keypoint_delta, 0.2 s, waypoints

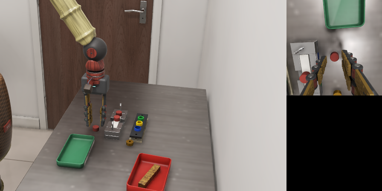R -141 701 1186, 0 100 -1, -99 1 15, 37. Camera 747, 2 45 90, 100 -5 0

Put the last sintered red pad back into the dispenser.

R500510501499500500499500500
